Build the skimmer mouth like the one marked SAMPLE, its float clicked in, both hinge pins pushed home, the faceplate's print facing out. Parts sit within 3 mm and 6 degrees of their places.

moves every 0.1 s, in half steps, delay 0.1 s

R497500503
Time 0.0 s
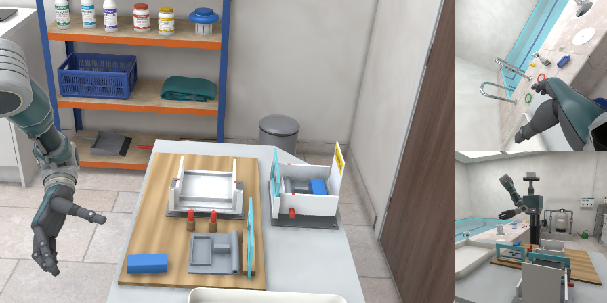C530 R434649424576514436436535431096t515488623i521606624m504606625r487607622l472604602e410571428

Rm500498500
Ri498500500m500481499r500489501l500498501
R499498502i496500500m500456485r500458494l502476507
Ri495500500m502445462r502437467l506446496
Rm502460457r503450448l507440468
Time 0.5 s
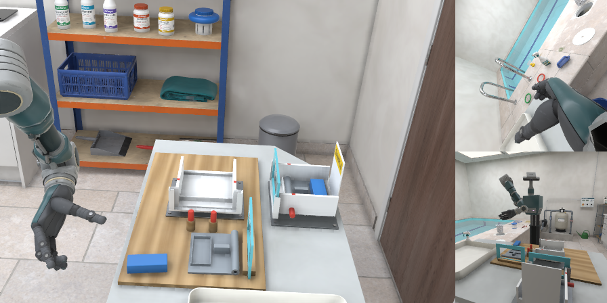C530 R434649424576514436436535431080t515488623i517606624m504560608r488561613l474575609e410571428

Ri498500500m502483470l505463455
Rr501497480l501490465
Rm500499494l500500486
Rm500500495r500501495l500501494
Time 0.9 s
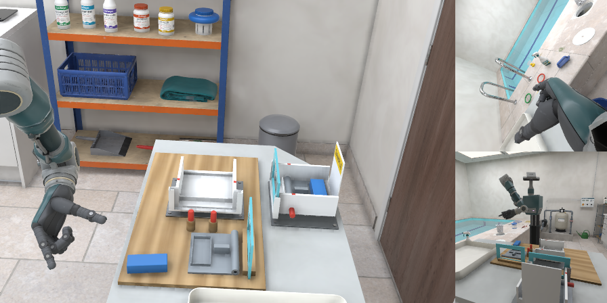C530 R434649424576514436436535431071t515488623i515605624m506543578r490539570l478539563e410571428

R497494503
R497482503r500500498e502484501
R498466501r500500499e502466501
R498452501e500454500
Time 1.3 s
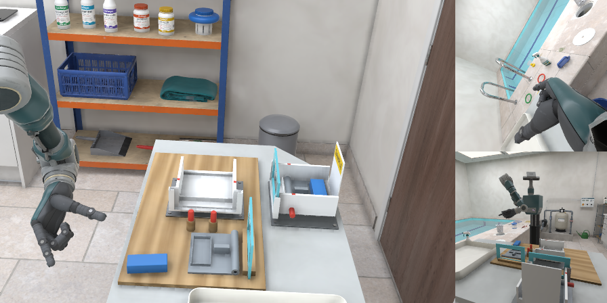C530 R434647424576514436436535431072t515488623i515606624m506543574r490540567l479539560e410570428

R497444503e495448496
R497448503e497452497
R499454502e501458498
R499458502e502460501
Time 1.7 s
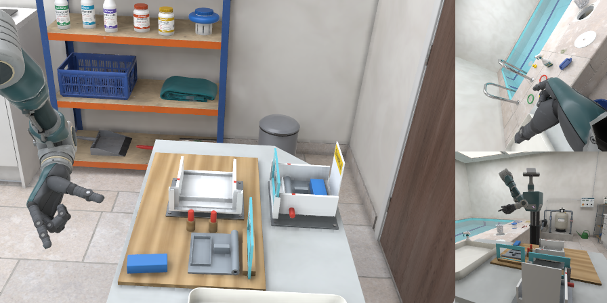C530 R434635424576514436436535431072t515488623i515606624m506543574r490540566l479539560e409557428

R499458502e502460501
R497462503e503462503
R497474503e507472504
hold
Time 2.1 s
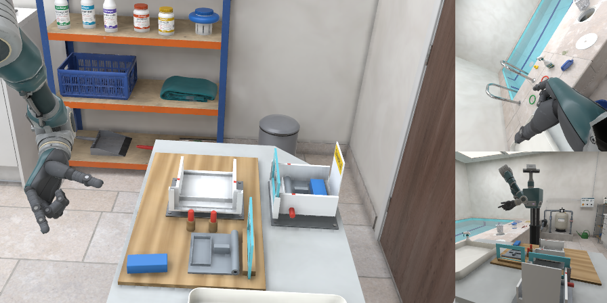C530 R434628424576514436436535431072t515488623i515606624m506543574r490540566l479539560e410551428

hold
hold
R498496501
hold
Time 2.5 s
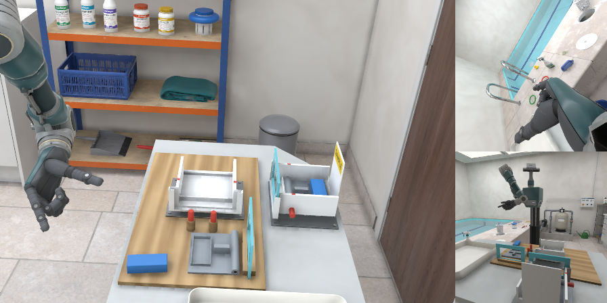C530 R434628424576514436436535431072t515488623i515606624m506543574r490540566l479539560e410550428

B500501500
B501505502
B503512505
B506520508
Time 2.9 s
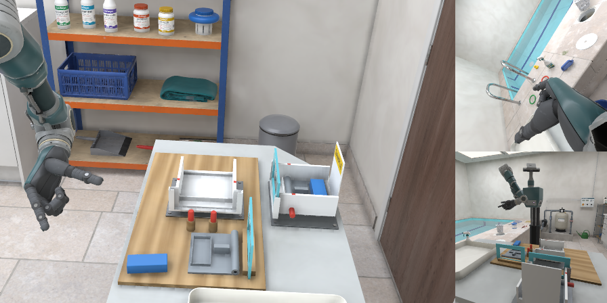C530 R434627425576514437436535431072t515488623i515606624m506543574r490540566l479539560e410549429

B508527510
B510533513
B511540515
B512546518
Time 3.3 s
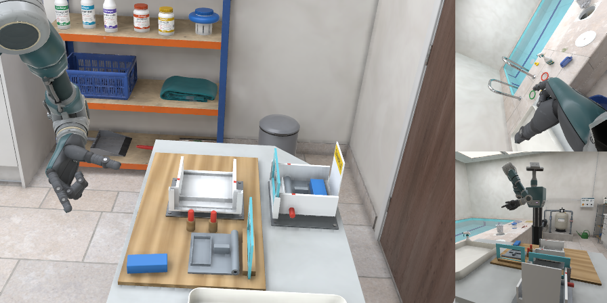C530 R441627440578514439438535429072t515488623i515606624m506543574r490540566l479539560e416550441

B513551519
B515555521
B516559523
B517562525
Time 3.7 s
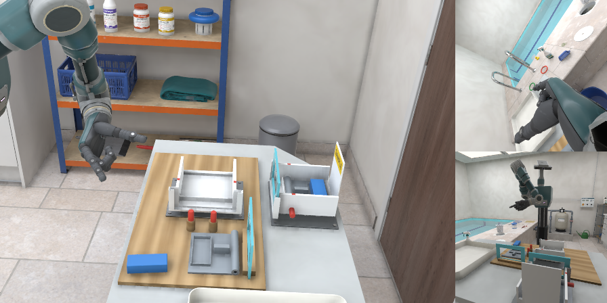C530 R452627471582514444443535425072t515488623i515606624m506543574r490540566l479539560e428549473

B517565525
B518567526
B518569526
B518569527
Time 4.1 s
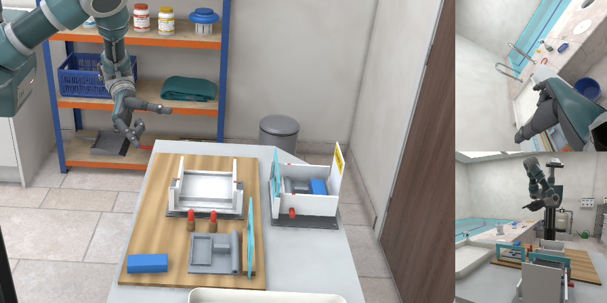C530 R461627502585514450448535422072t515488623i515606624m506543574r490540566l479539560e436549498

B518569526
B518567526
B517565525
B516562524
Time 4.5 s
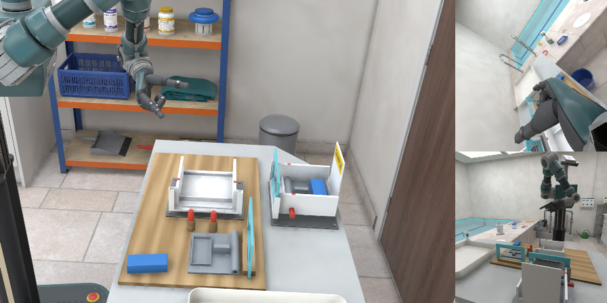C530 R469627540589514456454535418072t515488623i515606624m506543574r490540566l479539560e444549534

B516559523
B515554521
B514550519
B512544517
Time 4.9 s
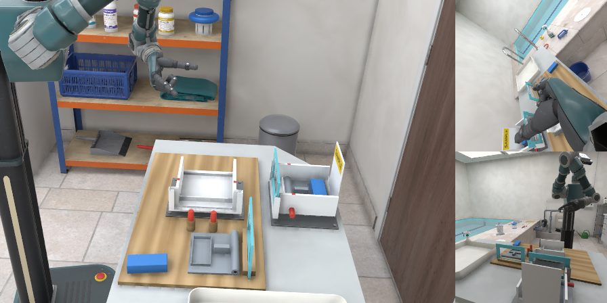C530 R474627572592514462460535415072t515488623i515606624m506543574r490540566l479539560e449549565

B510539515
B508532513
B507525510
B505518507
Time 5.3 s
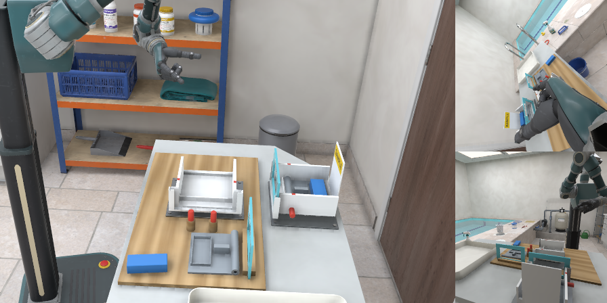C530 R475627593593514466463535414072t515488623i515606624m506543574r490540566l479539560e451549586

B503511504
hold
hold
B500500500
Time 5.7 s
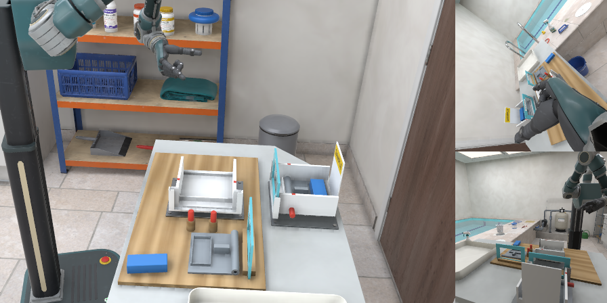C530 R475627598593514467464535413072t515488623i515606624m506543574r490540566l479539560e452549593

hold
R499502504501502502500
R496506505505504505500
R495510505508506508500
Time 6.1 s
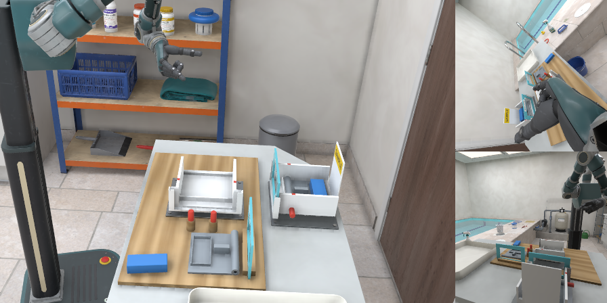C530 R476628598593515466463535414072t515488623i515606624m506543574r490540566l479539560e452549593

R495514505509508511500
R495520505513512514500
R494524507517514519500e522518465
R493530510523514523500e525522455
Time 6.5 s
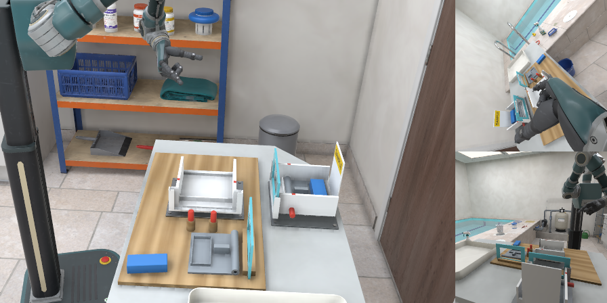C530 R475632598589526462454538420072t515488623i515606624m506543574r490540566l479539560e454551590

R488534513525516528500e526526453
R482540518529518535500e527532449
R476546525534518541500e528538444
R472552534541516547500
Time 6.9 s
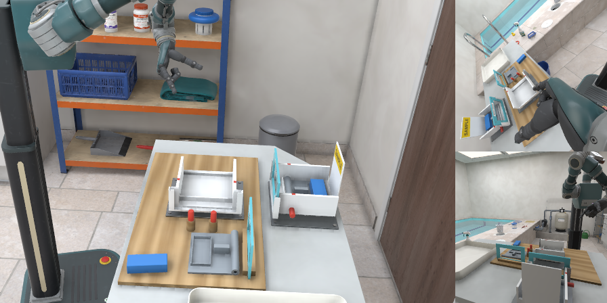C530 R471642602572557460433539437072t515488623i515606624m506543574r490540566l479539560e460558577

R465554542547516555500
R458554553554514559500
R453548562562514561500
R455536570570516561500
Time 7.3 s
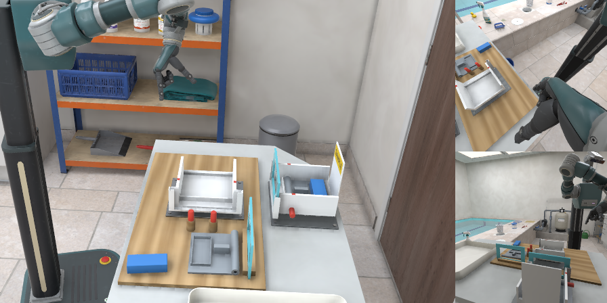C530 R463653611542588477415530456072t515488623i515606624m506543574r490540566l479539560e465567567

R466520578579520560500
R483502581585524553500
R512484576589532544500
R542468564592540534500e474590401
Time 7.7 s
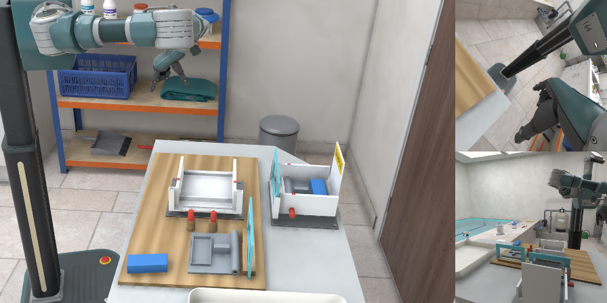C530 R457656631502594535401508486072t515488623i515606624m506543574r490540566l479539560e466590544

R577458543591550524500e460586399
R610452516588558510500e448578398
R634454488582566496500
R646462460574570481500
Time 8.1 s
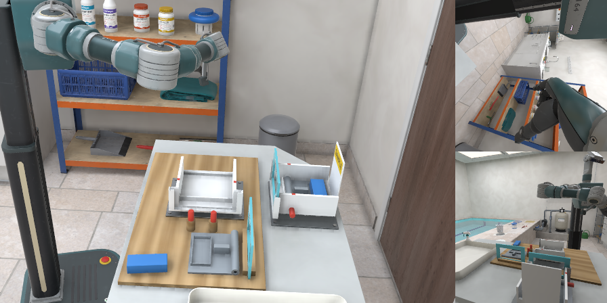C530 R479646637519557580404495527072t515488623i515606624m506543574r490540566l479539560e457606524

R642472440561570467500
R625484432544566456500e438546441
R604494434527562449500e446538456
R582504438513558446500e452538466
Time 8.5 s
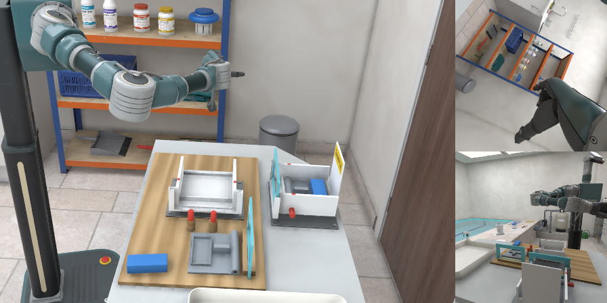C530 R506641625562522576422501563072t515488623i515606624m506543574r490540566l479539560e446614513

R562512441499552446500e456538473
R548516441488550447500e458536478
R536522439479550450500e462532481
R529530435468550458500e463536485
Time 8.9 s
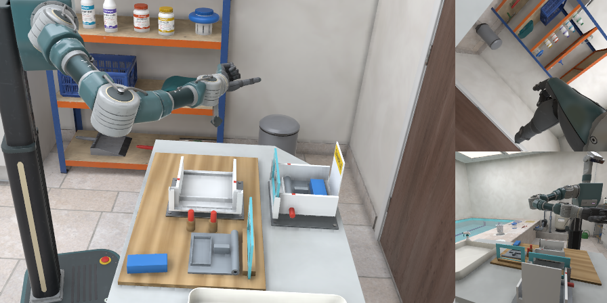C530 R520642611588494547456526586072t515488623i515606624m506543574r490540566l479539560e437621507

R526534437462550466500e467542493
R524534444465552476500e476552506
R522532458476552489500e486564521
R524526475497554503500
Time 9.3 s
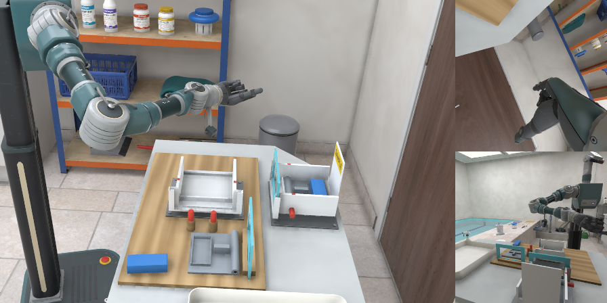C530 R526649597597482517495553585072t515488623i515606624m506543574r490540566l479539560e431629506

R526522491520558512500
R522516502539558515500
R515516506549556516500
R508514502556556514500
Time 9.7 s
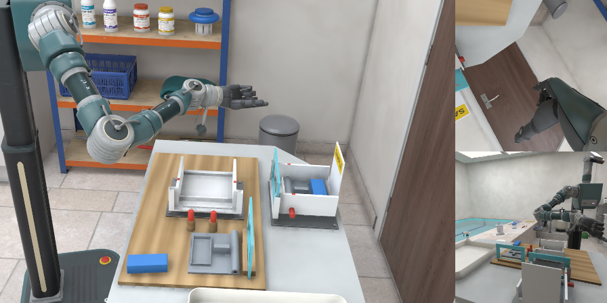C530 R531654593597492476525541588072t515488623i515606624m506543574r490540566l479539560e431646517

R501516496558556514500
R496516486559556512500
R491512473557560512500
R486510454556564514500
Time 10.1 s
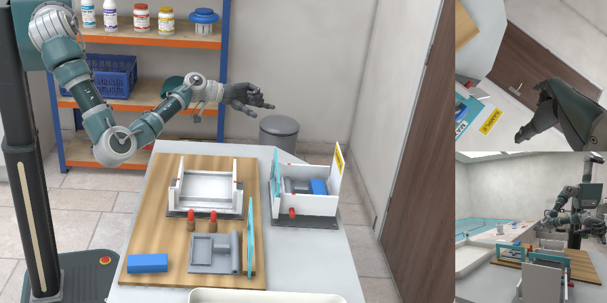C530 R531659589579519442557510581072t515488623i515606624m506543574r490540566l479539560e429662535

R484504439554564513500e489534576
R483502429547558511500e490528566
R479498428540552511500e493520554
R478498429534544512500e497512541
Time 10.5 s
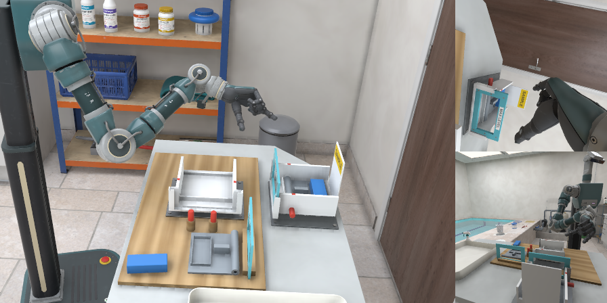C530 R527662575546549426586494550072t515488623i515606624m506543574r490540566l479539560e426670550

R477498433528538510500e499508533
R476500439524534509500e499506527
R476502445523530508500e499504525
R476504454521526508500e500502521
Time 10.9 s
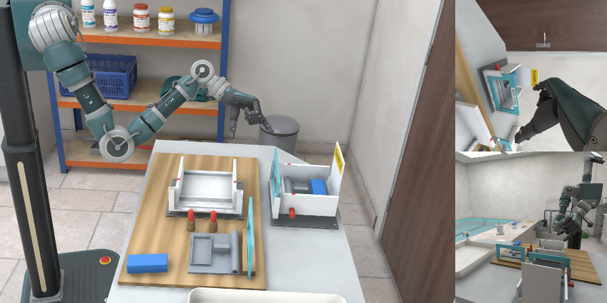C530 R521663561522567429597493524072t515488623i515606624m506543574r490540566l479539560e425672557

R474506459518522509500e501504517
R476506466516520509500e502502515
R479506471513516506500e501502513
R481506478511514505500
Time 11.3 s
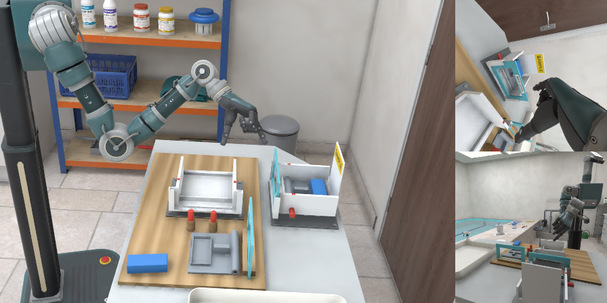C530 R516665552506578437600498506072t515488623i515606624m506543574r490540566l479539560e425673561

R483506485509510505500
R488502490505508504500
R491502493504504501500
R494500498502502501500
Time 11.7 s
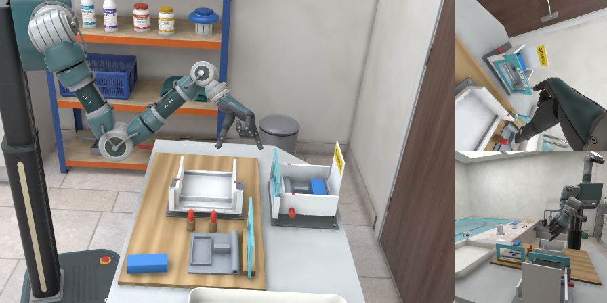C530 R514667549500581441600500501072t515488623i515606624m506543574r490540566l479539560e425674562

hold
hold
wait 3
R496496501
hold
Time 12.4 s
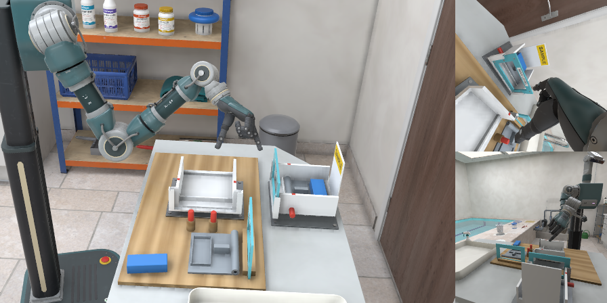C530 R513667549500581441600500500072t515488623i515606624m506543574r490540566l479539560e425674562

hold
hold
R498508501
R496520499t500503501i500498501e489504487
R495536496t500508502i500492502e480508484
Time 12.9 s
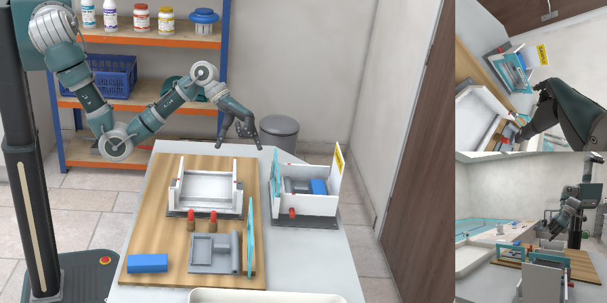C530 R513667549500581441600500500072t515488623i515606624m506543574r490540566l479539560e425674562

R493550494t500511501i500488501
R493558496500502500500t500512500i500489500
R495556496t500510500i500493499
R496542499t500511500i500492500
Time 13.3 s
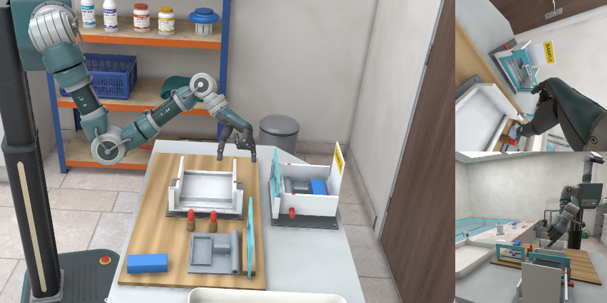C530 R512677548500581441600500500053t515499625i515592626m506543574r490540566l479539560e419676560

R496526499t500512500i500488500
R496512499t500511500i500489500
Rt500510500i500490500
Rt500509500i500495500
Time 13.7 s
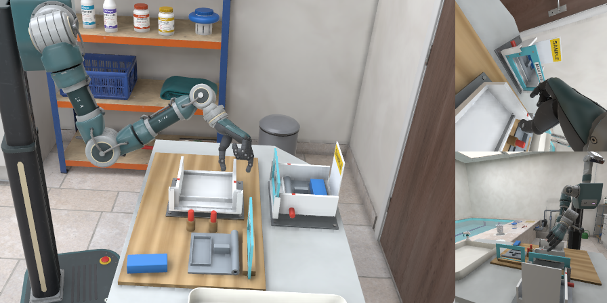C530 R512683547499581441600501499033t515513625i515580626m506543574r490540566l479539560e416677559

Rt500507500i500495500
Rt500502500i500495500
Ri500497500
Rt500508498i500490498m500500499r500500499l500500499
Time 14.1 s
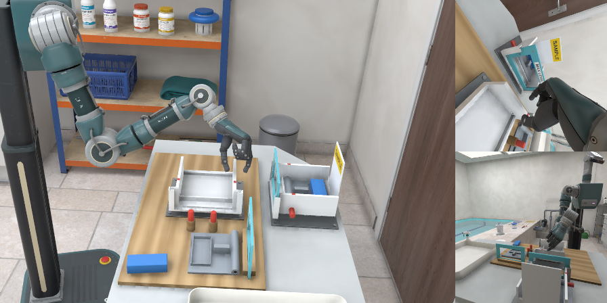C530 R512683547499581441600500499021t515522625i516572626m506543574r490540566l479539560e416677559

R498500501t500502499i500497499m500501500r499500500l501500500
R499504502t501510498i501490498m500500499r500500499l500500499
R499512502t500501501i500499501m500500501r500500501l500500501
R498518501t500501501i499499501
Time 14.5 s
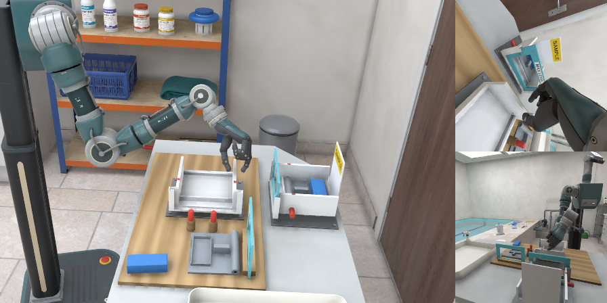C530 R512684547499581441600500499010t516528623i516564624m506543573r490540565l479539559e416677559

R498522501t499501501i499500501
R498522501t500510497i501489497m500500499r500500499l501500499
R498518501t500501500i500498500m500501500r500500499l501500500
R498510501t500502501i500497501
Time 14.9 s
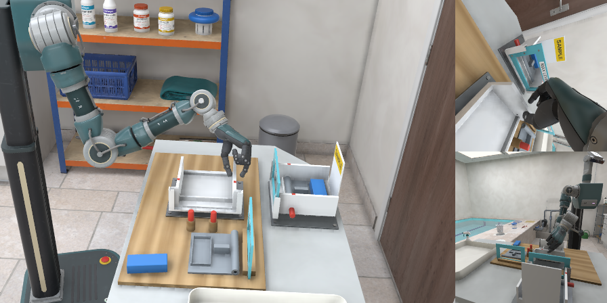C530 R512688547499581441600500499007t515531624i516562625m506543574r490540566l479539560e414678559

R498504501t500495501m500500501
Ri500496500
Rt500497500i501494500
Ri501494500
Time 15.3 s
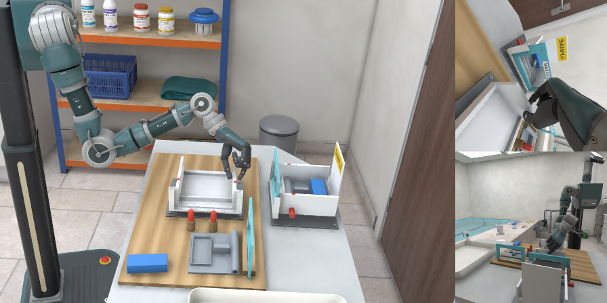C530 R512690547499581441600500499007t515529624i516558626m506544574r490540566l479539560e413678559

Ri501494500
Rt501513497i502488495m500500499l500500499
Rt503530489i505473485m500500497r500500498l500500497
Rt506541479i509461472r500500497
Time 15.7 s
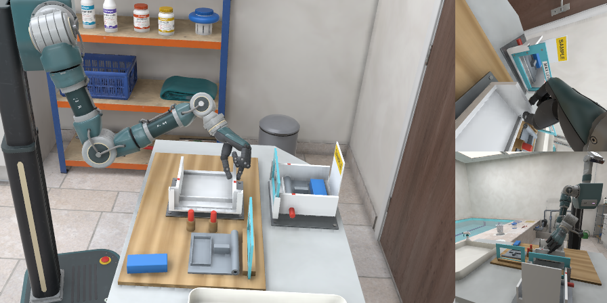C530 R512690547499581441600500499002t515531624i517553626m506543574r490540566l479539560e413678559

Rt506540478i509461471m500500497r500500497l501500497
R493498502i509460471m500500497r500500497
R489498503m500500497r500500497l501501498
R482498503t505538478m500500497r500500497l500500498
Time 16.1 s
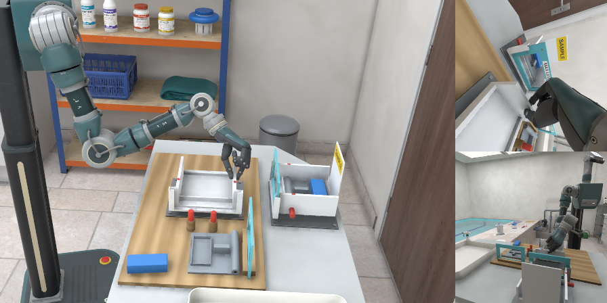C530 R512690547500581441600500499000t516536623i517552625m506544570r490540562l479539556e413678559

R472498503t505537479i510458469m500500497r500500497l500500498
R464498502t505534480i510455467m500500497r500501497l500500498e480502482
R456498502t505530482i510454468m500500497l500501498e477502477
R450498500t505525485i512448465m500500497l500501498
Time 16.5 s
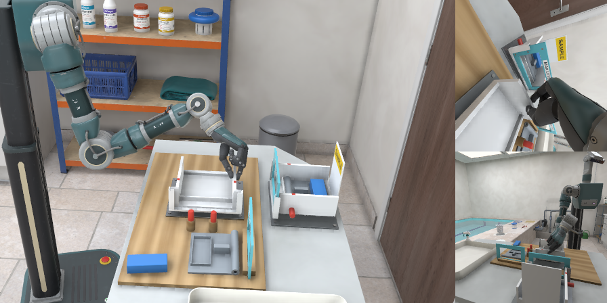C530 R510690547501581441600499500000t515545620i516561627m506544567r490540559l479540553e410679558

R448500500t505523485i512444466r499501499
R450500500t504518488m500501498l500501499
R454500500t503514490r500501499
R463500500t503511492r500501499
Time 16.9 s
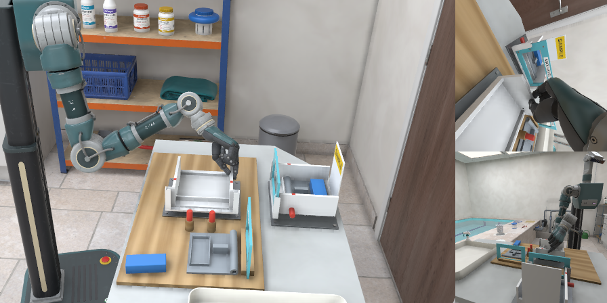C530 R503690548501581442600499501000t517559613i514576628m506544564r490541557l478541552e404680555

R473502499r500502499
hold
hold
hold
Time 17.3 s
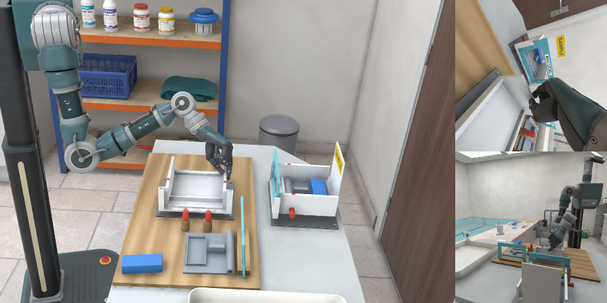C530 R499690547501581442600499501000t517558614i514575628m506545563r490543556l478541551e401681555

Rt503513491
hold
R487500501i513437466
R485500500t503514490
